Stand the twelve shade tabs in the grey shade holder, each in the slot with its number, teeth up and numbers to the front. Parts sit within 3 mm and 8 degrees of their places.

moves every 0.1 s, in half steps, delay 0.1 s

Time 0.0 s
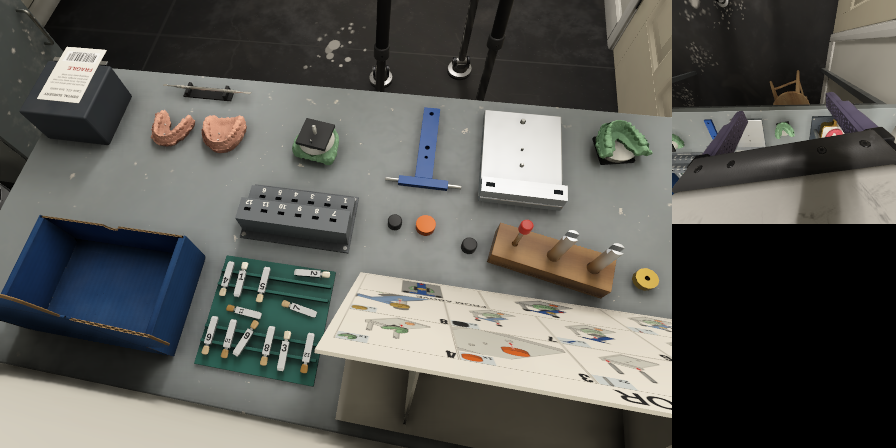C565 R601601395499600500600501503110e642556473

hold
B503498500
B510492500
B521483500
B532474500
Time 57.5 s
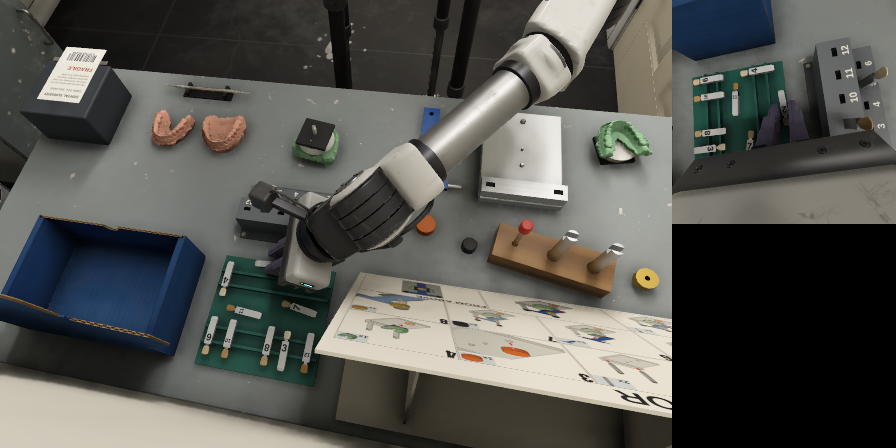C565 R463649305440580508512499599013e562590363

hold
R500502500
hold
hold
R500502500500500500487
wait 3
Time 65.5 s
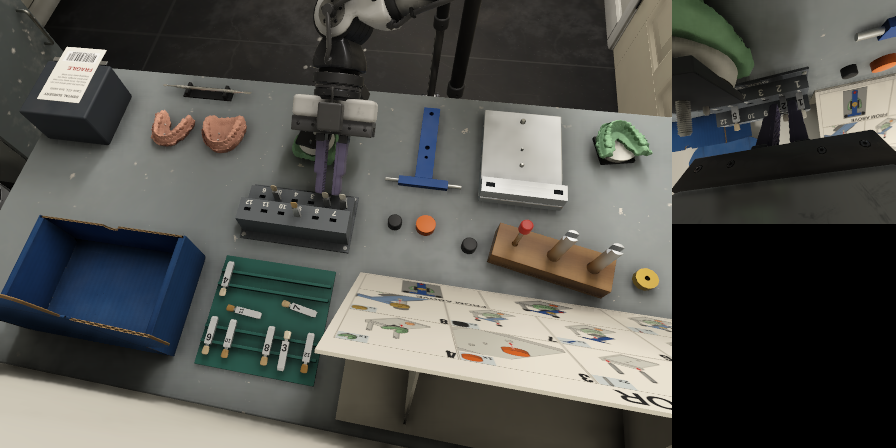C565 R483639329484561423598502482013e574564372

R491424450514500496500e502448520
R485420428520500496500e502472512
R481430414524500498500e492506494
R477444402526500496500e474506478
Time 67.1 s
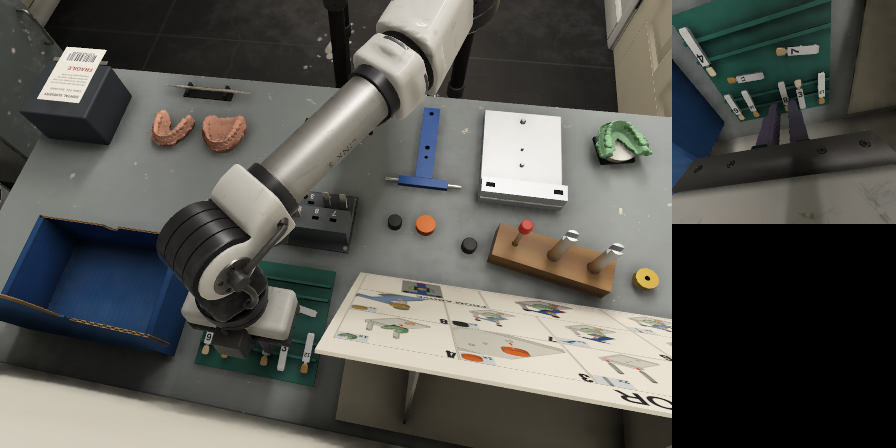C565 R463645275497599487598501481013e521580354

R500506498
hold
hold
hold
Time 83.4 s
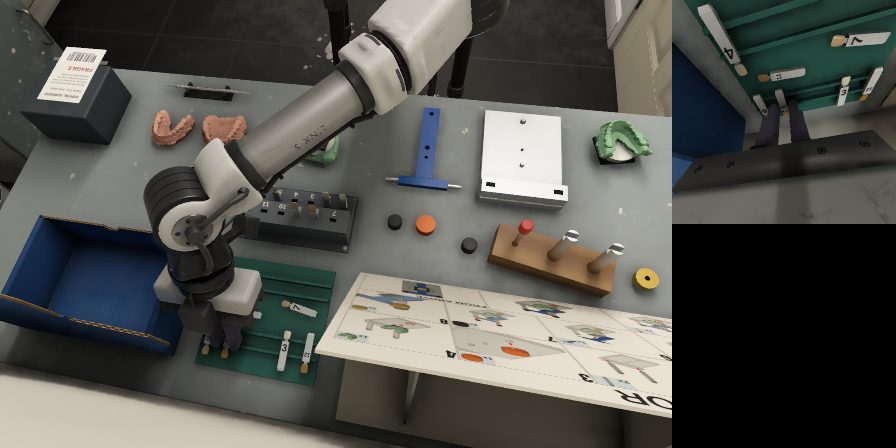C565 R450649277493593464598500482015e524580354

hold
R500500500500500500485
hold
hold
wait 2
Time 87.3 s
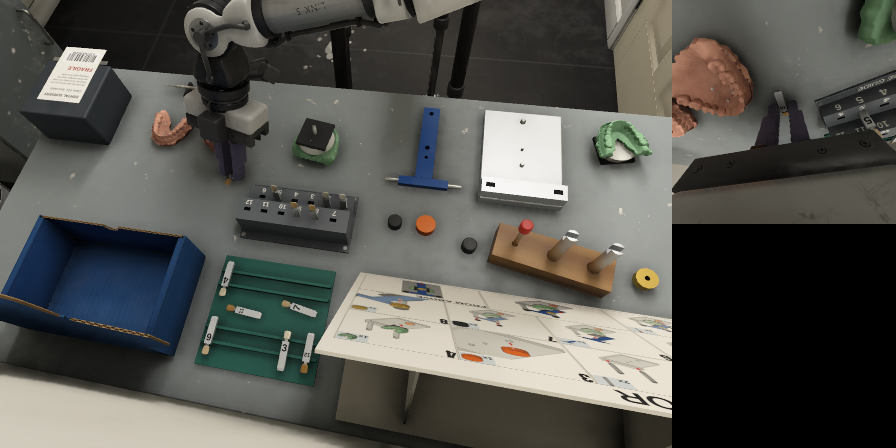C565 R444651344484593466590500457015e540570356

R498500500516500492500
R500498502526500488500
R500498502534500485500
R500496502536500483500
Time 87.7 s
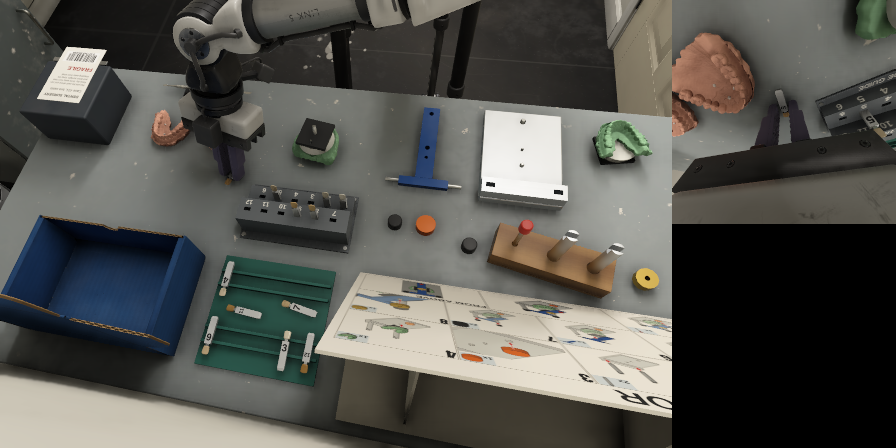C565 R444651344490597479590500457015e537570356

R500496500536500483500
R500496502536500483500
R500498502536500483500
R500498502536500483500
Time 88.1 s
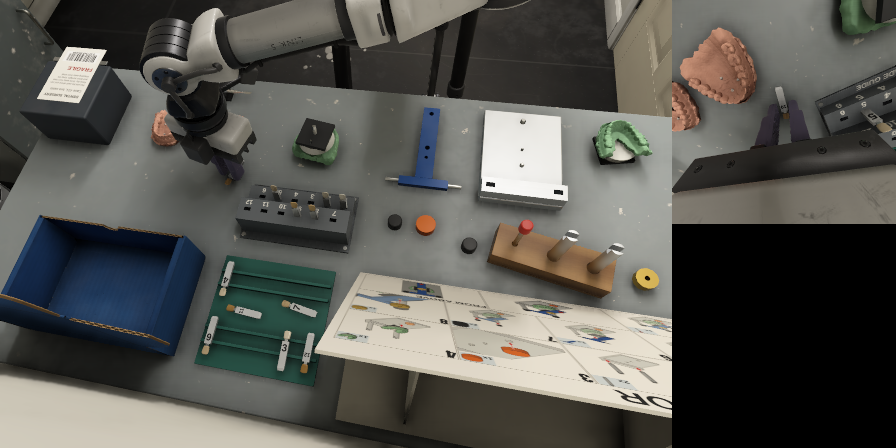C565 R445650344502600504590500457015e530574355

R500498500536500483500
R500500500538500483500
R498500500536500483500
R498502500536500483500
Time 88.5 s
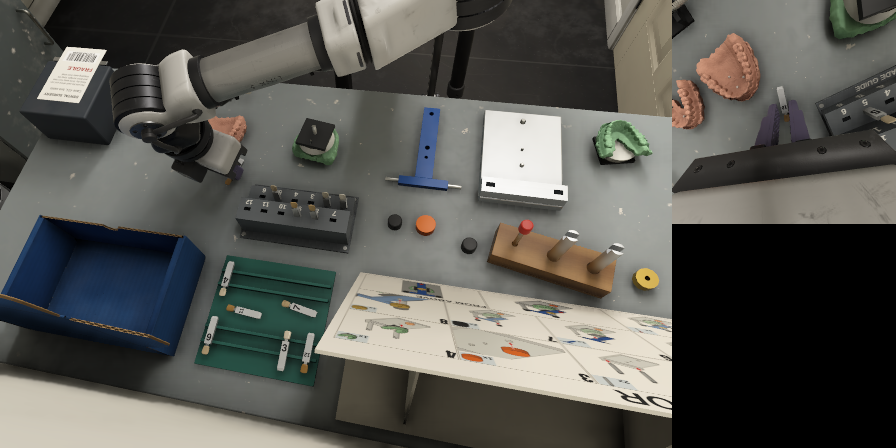C565 R445650344513595529590501457015e521579354

R500500500536500483500
R500502500536500483500
R500502500530500486500
R500502502522502488500
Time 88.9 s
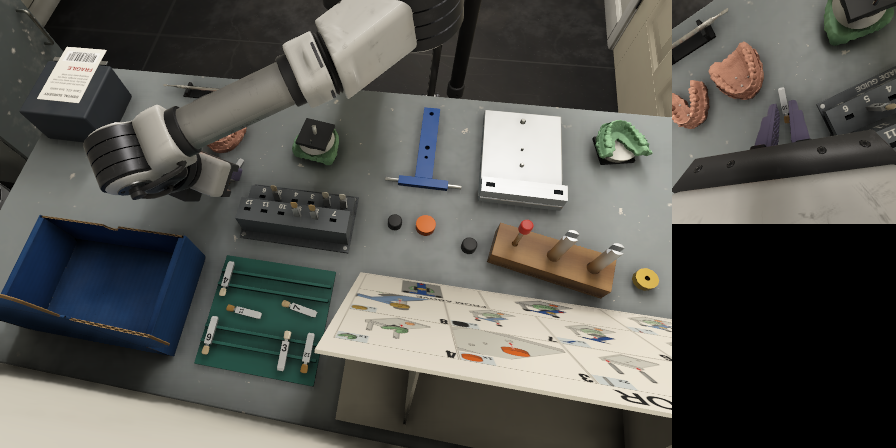C565 R444650344523583551590501457015e509586355

R500500500514502494500
R500500500506500498500
hold
hold
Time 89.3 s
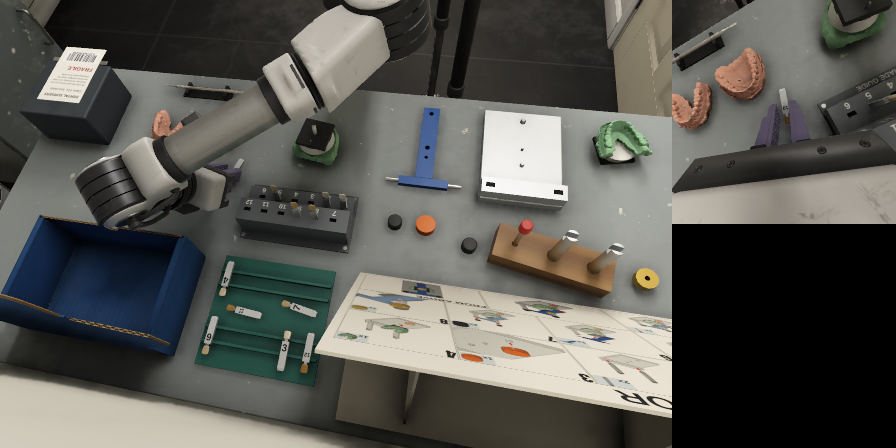C565 R444650344527577558590501457015e505588355

hold
R500500500500500500485
hold
hold
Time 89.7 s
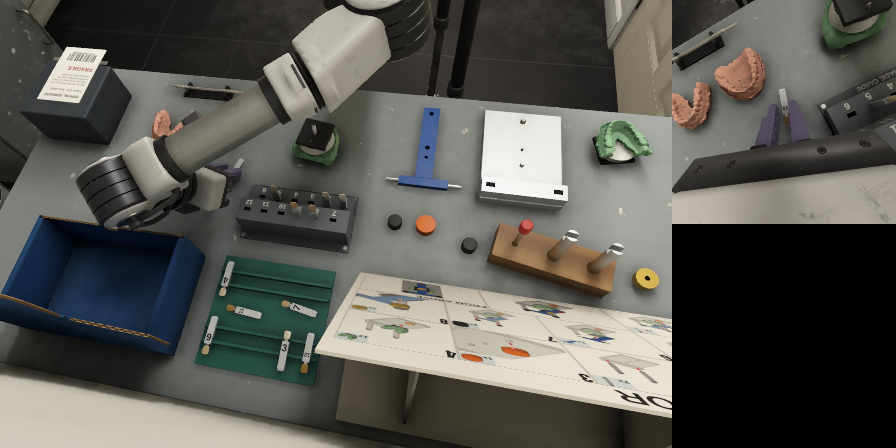C565 R444650344527577558590501457009e505588355

hold
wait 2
R500486500e500478500
R502474498496500500500
R512462490484500502500e526444496
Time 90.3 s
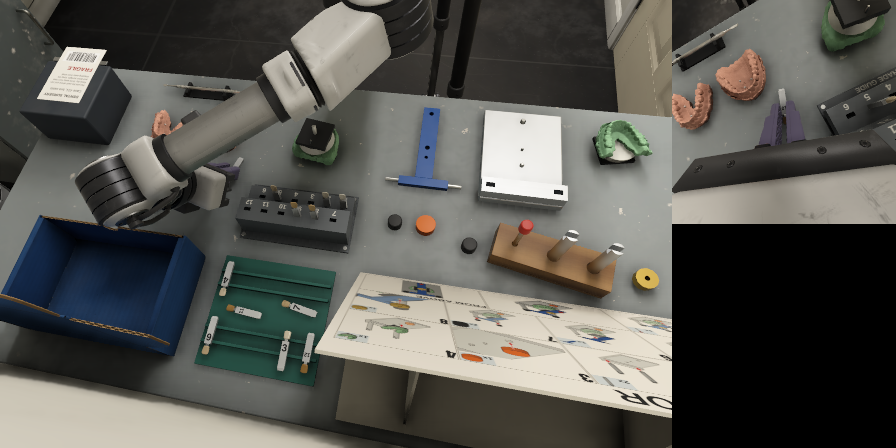C565 R445648344527577557590501457008e505584355

R524462482472498504500
R534462475464496507500
R538468473462496507500
R540470471460496507500
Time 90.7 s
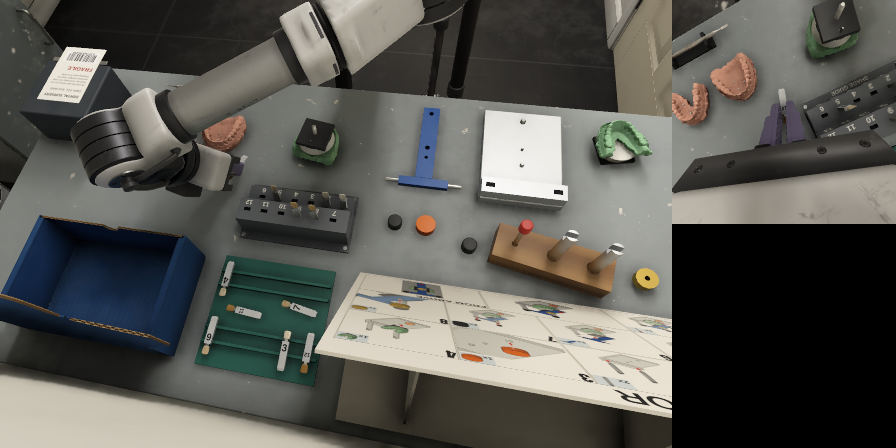C565 R450641340523589539591495459008e518572355

R542470471460496509500
R542470471460496511500e580454513
R542472471460496511500e576462515
R538474473460494511500e570460519
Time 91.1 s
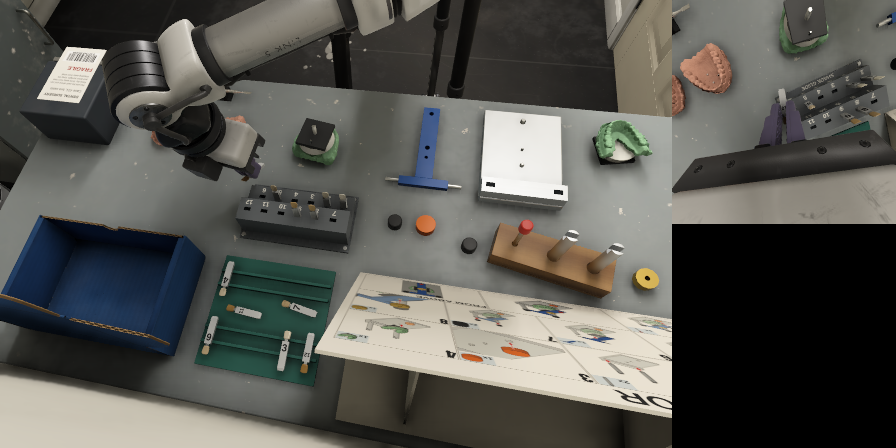C565 R459635334515598513593490464008e533562357

R536476475462494511500
R534478477462496511500e562468523
R530482478462496513500e562484521
R524486480460496513500e562504517
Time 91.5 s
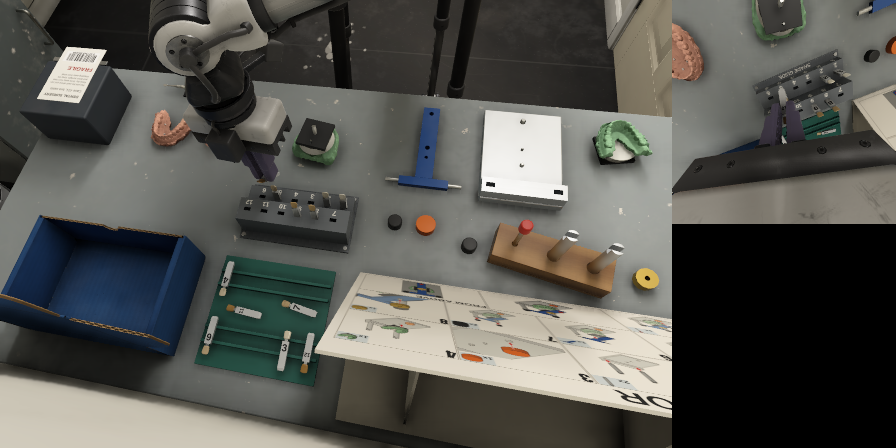C565 R465631330508599487595489470008e546556361

R520488482460496513500e556512515
R514490484462496515500e548506515
R510492484462496515500e540494517
R508496486462496517500
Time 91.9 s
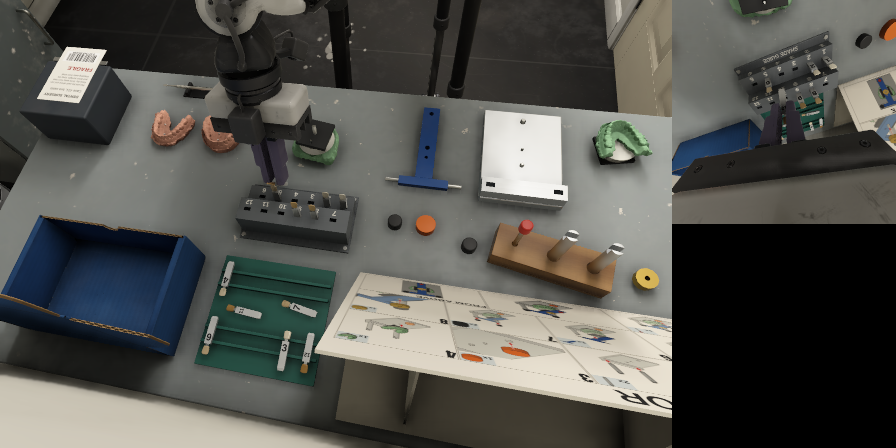C565 R468628326499592461597491476008e556556365

R504500488462496517500
R502502486462496517500
R498506486462496517500
R496508488462498517500
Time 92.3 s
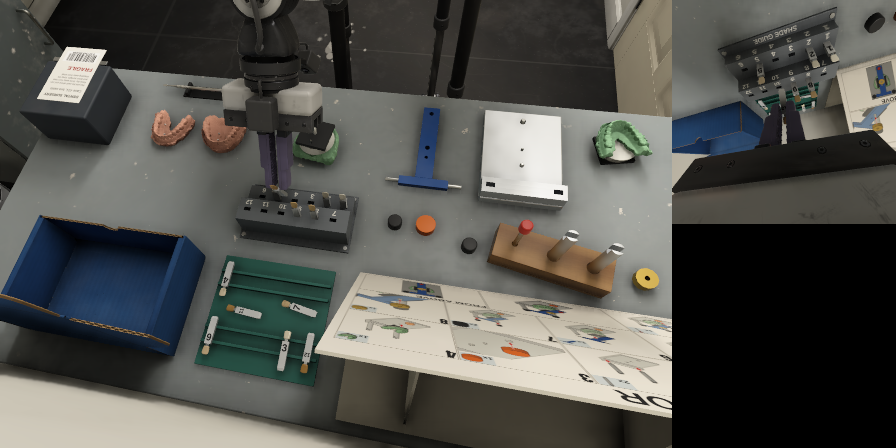C565 R468629323490578438598497481008e561557367

R494510488466498517500
R494510490474500512500
R494510492484500508500
R498510496492500504500
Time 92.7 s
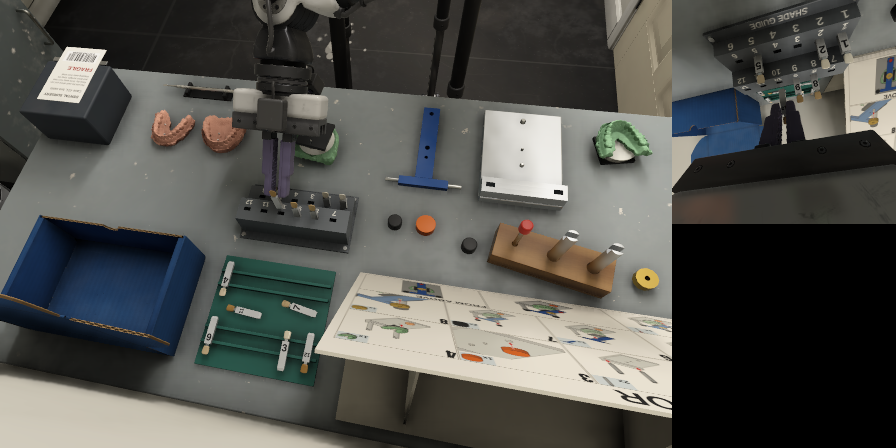C565 R467631322484564425598503481008e562562366

hold
hold
R500500500
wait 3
R500504500
R500506500
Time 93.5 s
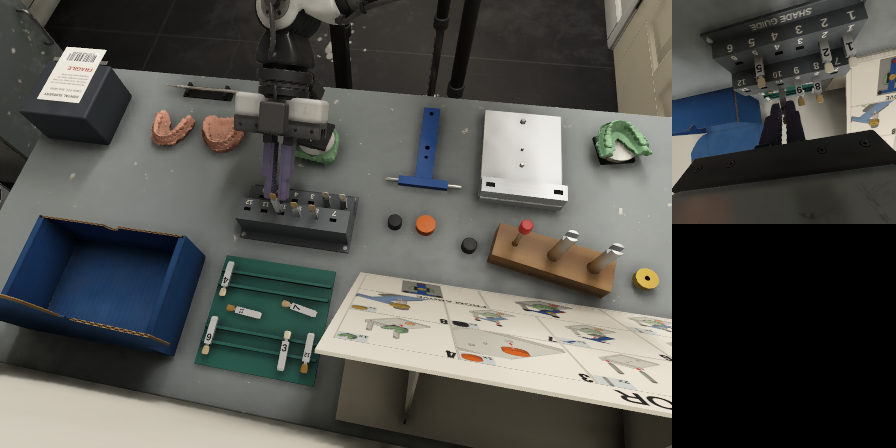C565 R467631321484563424598503482008e562563365

R500508500
R500508500
R500508500
R500510500
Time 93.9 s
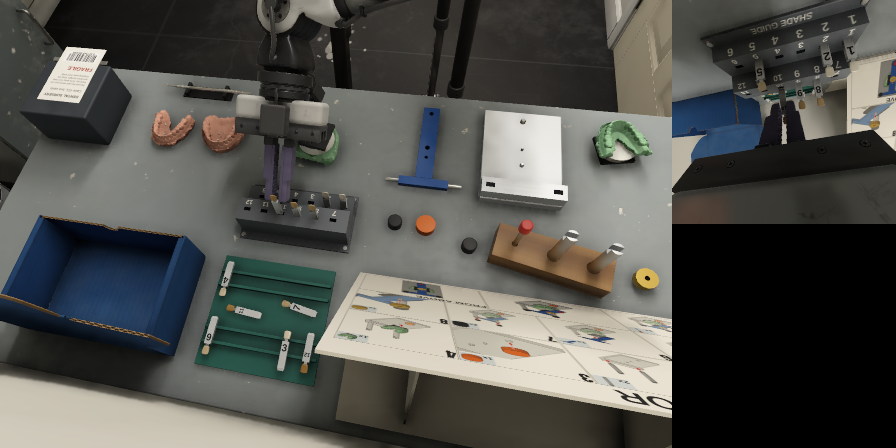C565 R467633321484563424598503482008e561565365

R500512500
R500514500
R500514500
R500512500
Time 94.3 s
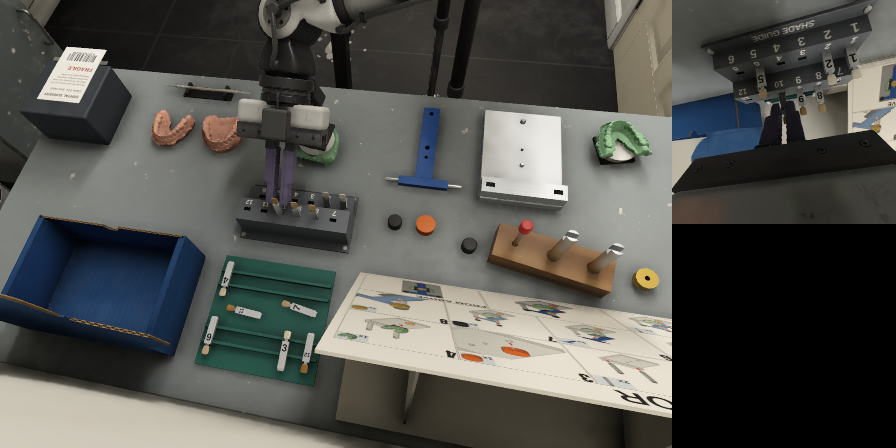C565 R467635321484563424598503482008e561566364

hold
hold
hold
R500500500500500498510
R500500500500500498504
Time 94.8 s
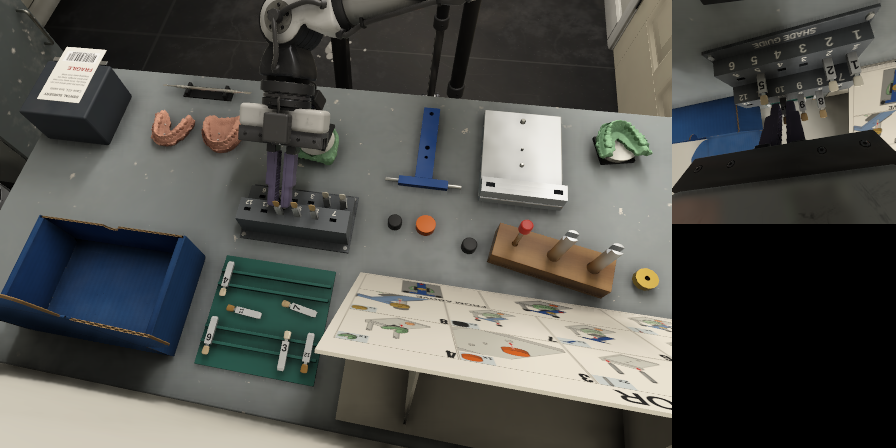C565 R467636321484563424598503482008e561567364

hold
hold
hold
hold
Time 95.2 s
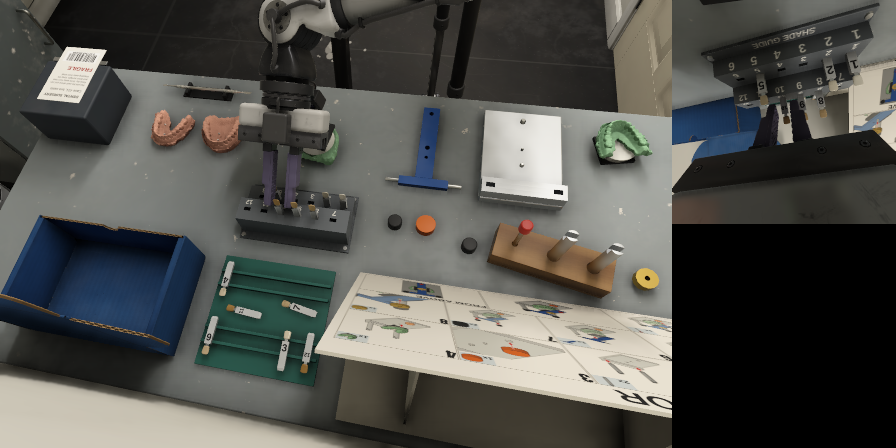C565 R467637321484564424598502482013e561566364

hold
hold
R500494504
R502484512
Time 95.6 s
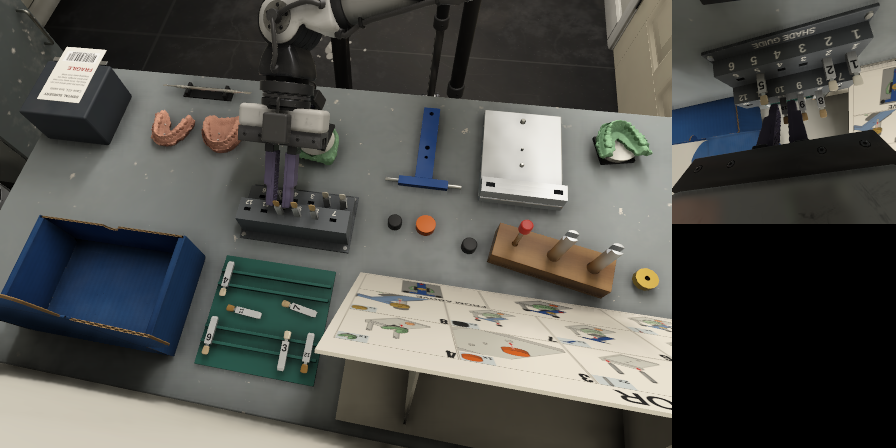C565 R467636322484564424598502482012e561566364

R506470510502496504500
R508460494504492508500
R507456464506482512500
R507454438508474516500
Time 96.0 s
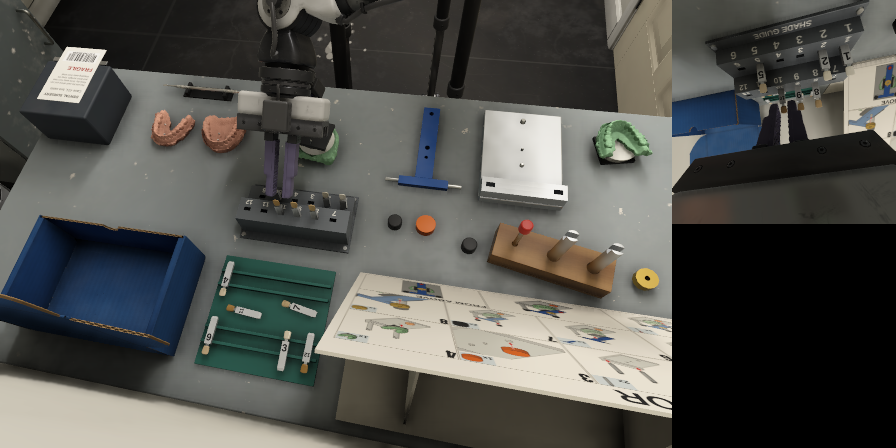C565 R468630322485564425599506485012e563563366

R507458424510468520500e498506496
R507468424510468522500e492516492
R507480438510466520500e488520488
R505490460508466520500
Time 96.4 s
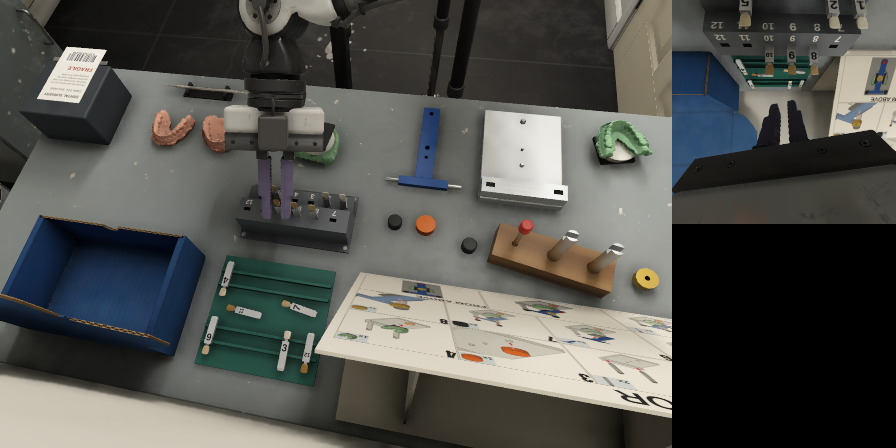C565 R470623307492568427598519507012e561565364

R504496478506460524500
R504502492507450534500
R504502496507436544500
R504502498507422554500
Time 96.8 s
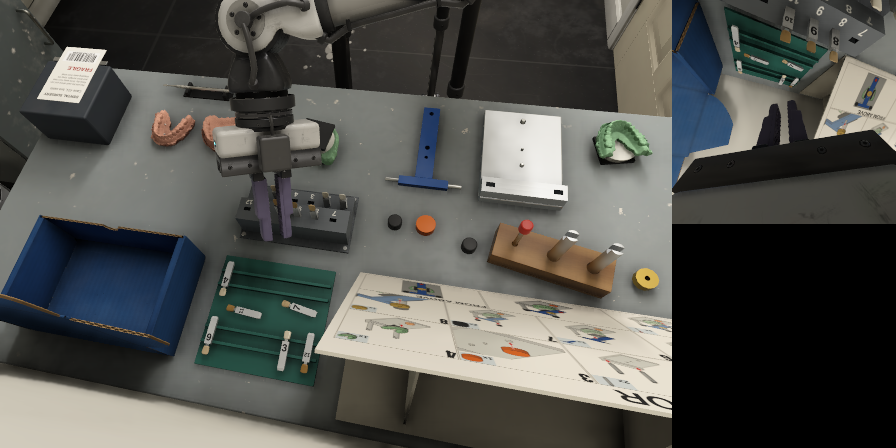C565 R471623303501572430585536538012e557571362

R504500498503414558500
R506502498501410558500
R506502498497408556500e466556485
R504502498495406554500
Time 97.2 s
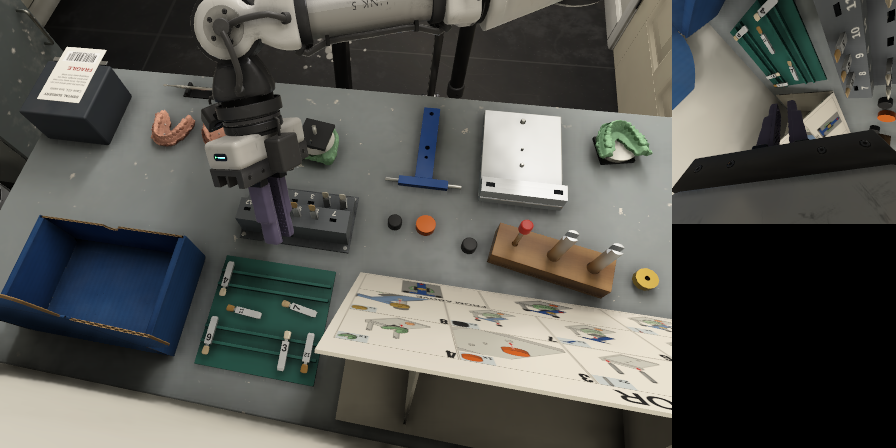C565 R472623302512576437531558575012e552581358

R504502500491404552500
R504502500487404550500
R504498498483404548500
R504500498481404546500e470416494
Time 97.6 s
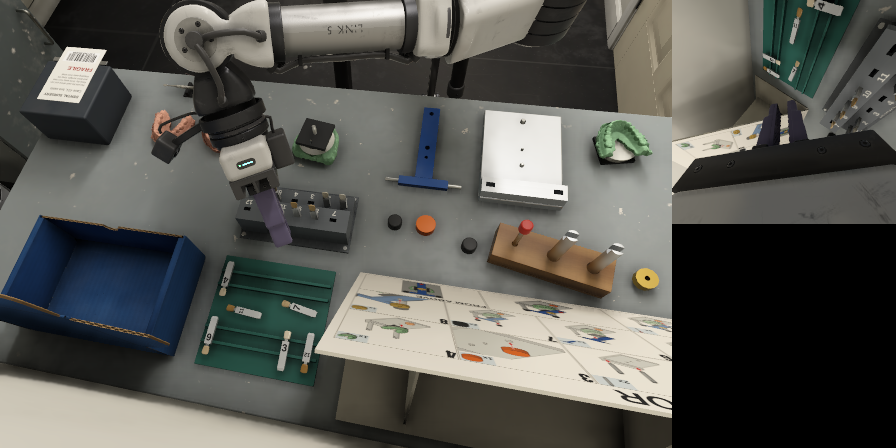C565 R473623302525579444459561568012e543590356

R504498498477402544500e472340500
R510492498473400542500e466352507
R506502502473402540500e456436505
R504498498471402538500e460468501
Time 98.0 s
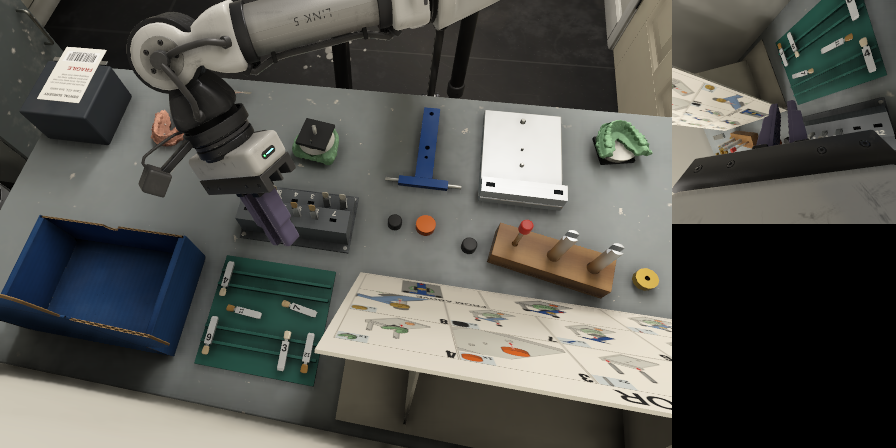C565 R474623302537580452414548514012e537566357

R504498500468408532500e462474501
R502498500470420528500e466482501
R502500496474434520500
R504502492480448512500e470490500
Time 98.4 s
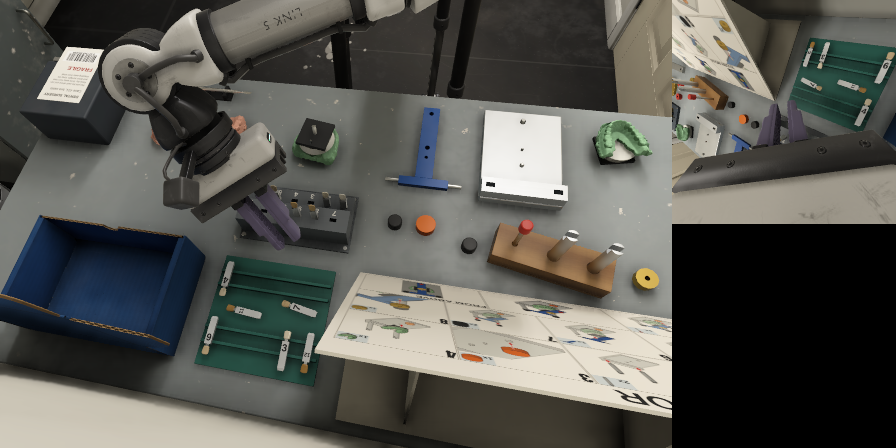C565 R474623302546580462416526453012e530563356

R504506484486458508500e466488501
R506512472486462506500
R507530462486462504500
R507548456486464504500
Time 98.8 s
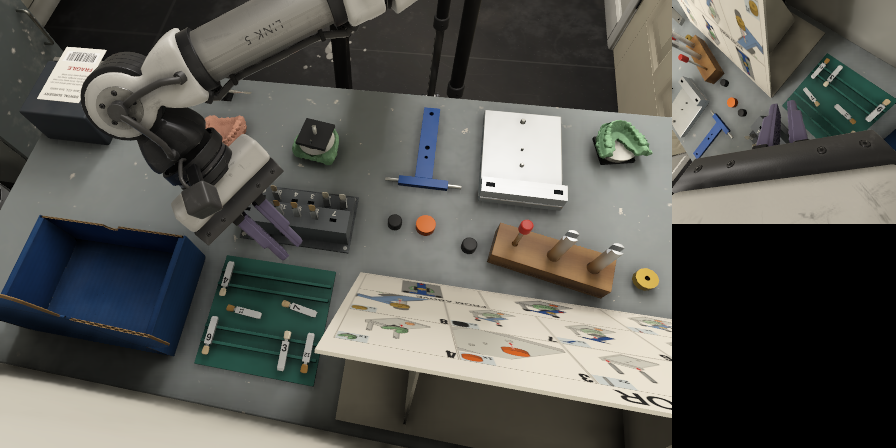C565 R475625298553579468433516427012e523564356

R507562456486464504500
R505568460484464504500
R506568468484466502500
R504560478486472500500
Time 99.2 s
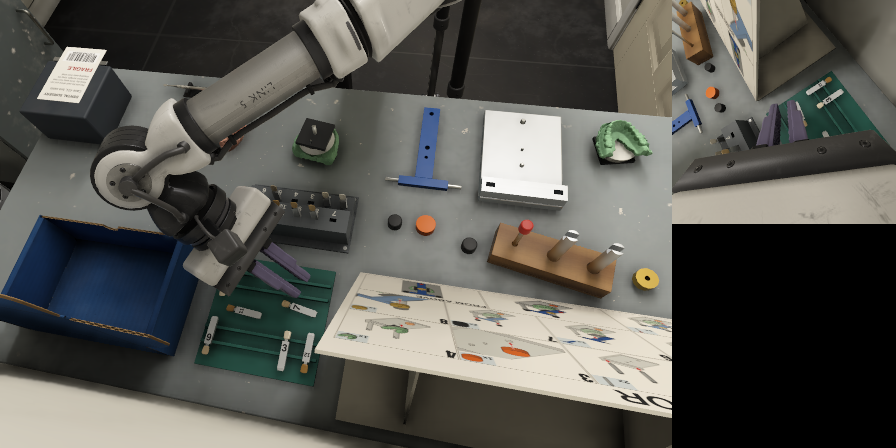C565 R477637289559577475454506411012e514574355

R502546486492482500500
R500530492496490500500
R500516496
R500510500
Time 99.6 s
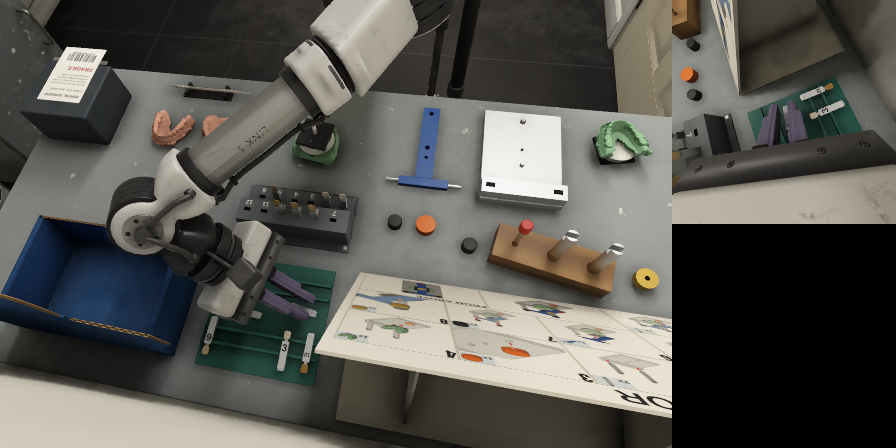C565 R477646287562576479465502406012e509580355

hold
hold
hold
hold
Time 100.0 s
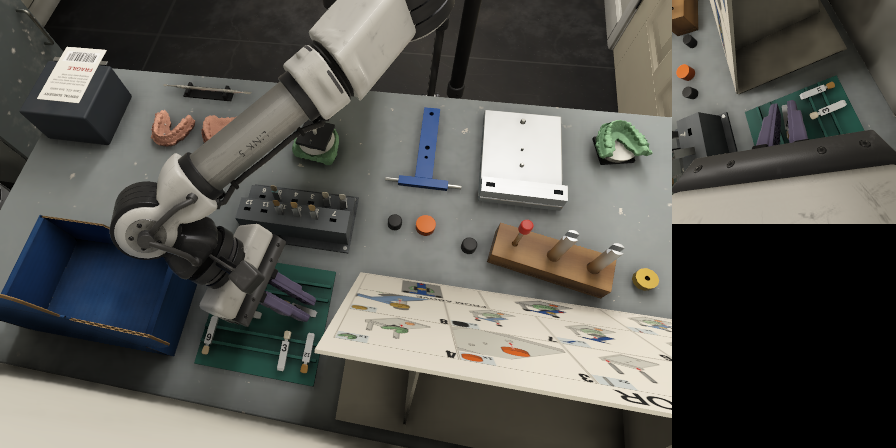C565 R477647287562576478465502406012e509580355

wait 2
R504504498
R506510498498500502500
R508514498
R504516498
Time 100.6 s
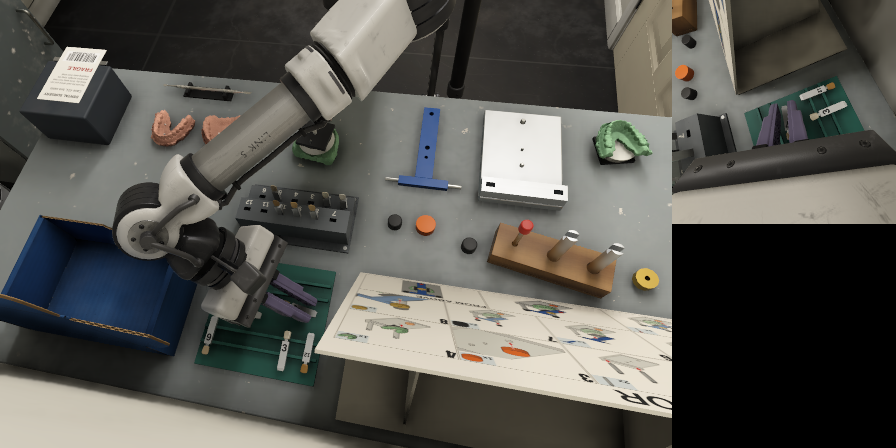C565 R478648287561576478465501406012e511581354

R502514498
R500510500
hold
hold
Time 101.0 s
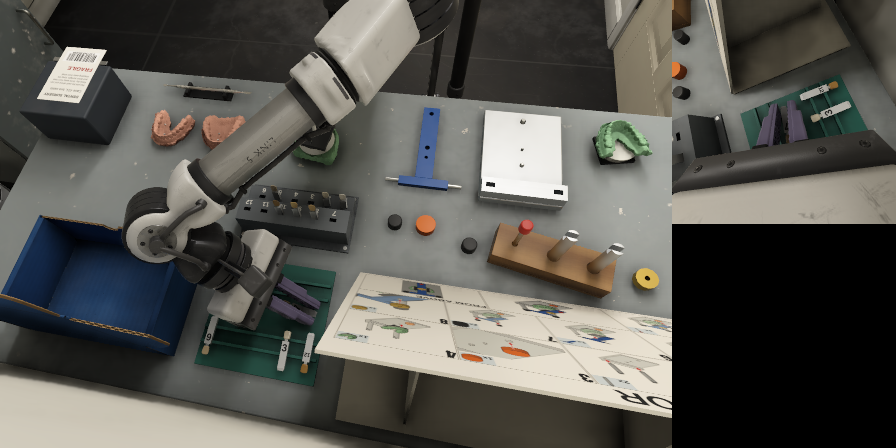C565 R478650287561576478465501406012e511582354

hold
R500500500500500500488
hold
hold
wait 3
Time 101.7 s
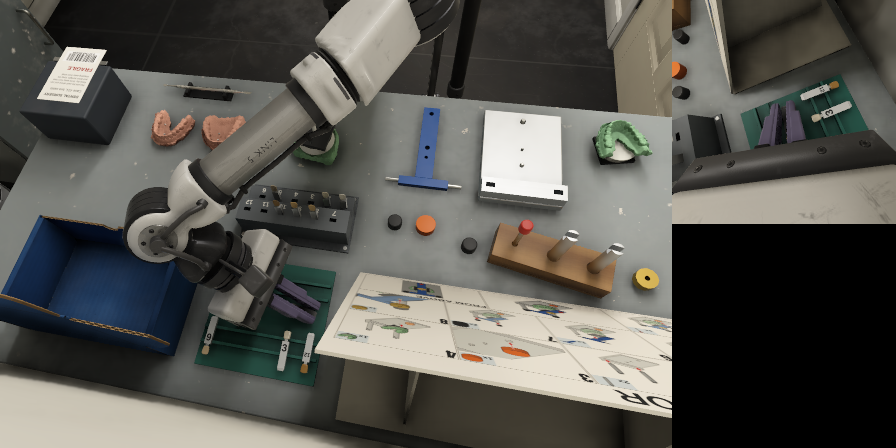C565 R478650287561576478465501406008e511582354

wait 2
R500492500
R498482498
R490482490
R482490484
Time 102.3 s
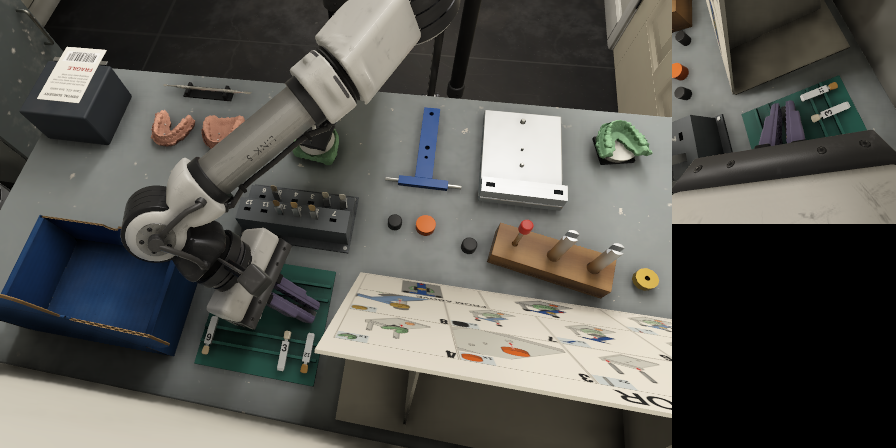C565 R478648286561576478465501406008e510581355

R484506486
R492516492
R500516498
R500510500
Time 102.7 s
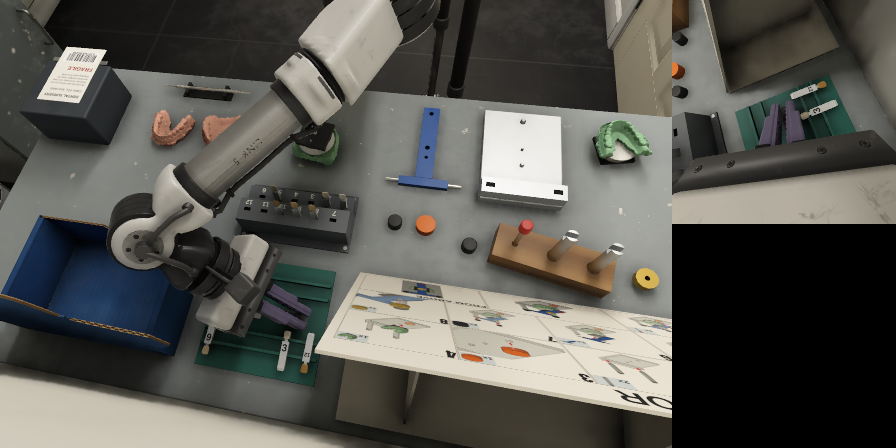C565 R476649284561576478465501406008e506583355

hold
hold
hold
R500500500500500500510
R500500500500500500507
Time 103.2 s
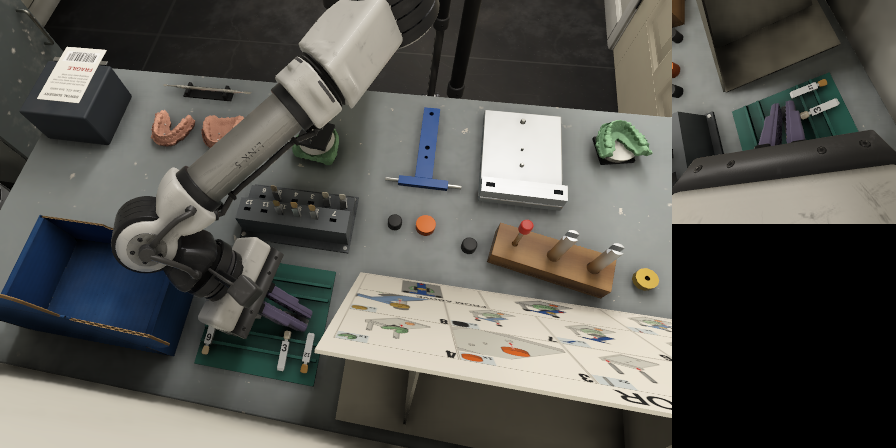C565 R476650284561576478465501406008e506583355

hold
hold
hold
hold
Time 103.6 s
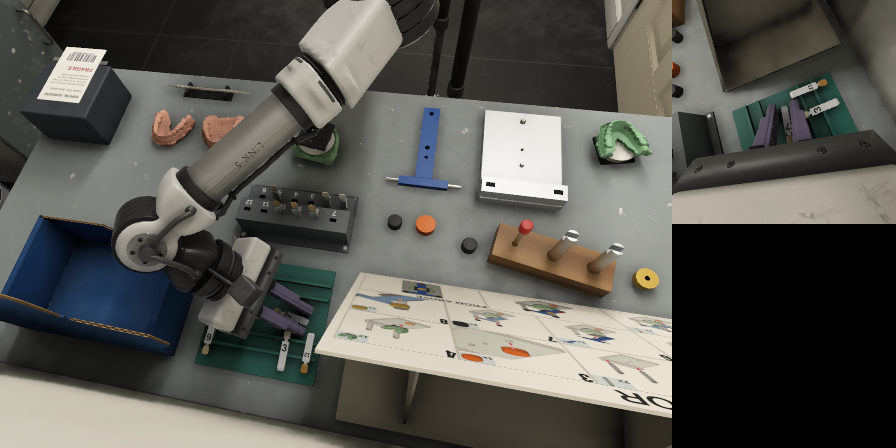C565 R476650284561576478465501406015e506583355

R494498502
R482496506500500502500
R474496508502500504500
R472502510502500506500
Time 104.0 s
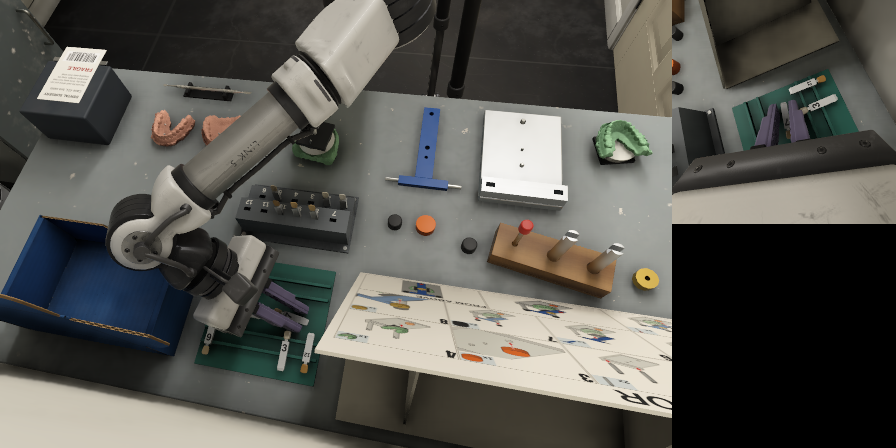C565 R473650285560577478465501406015e504583356

R478506508
hold
hold
hold
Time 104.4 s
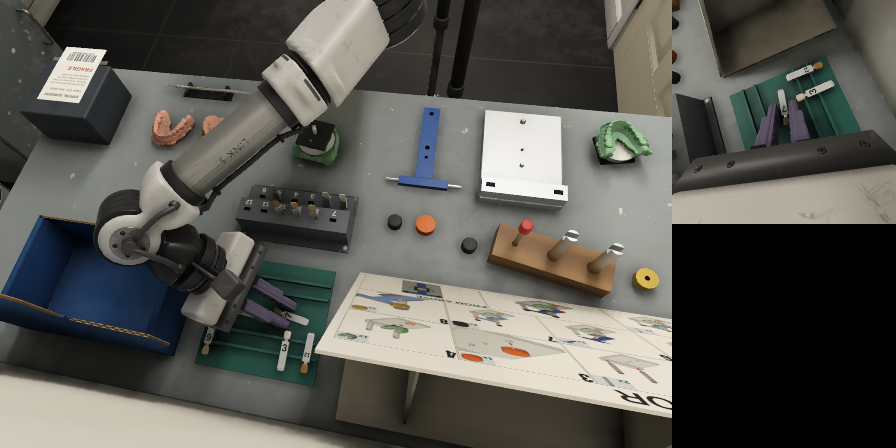C565 R470650286559578478465500406015e503584356

R500500500500500500485
hold
hold
hold
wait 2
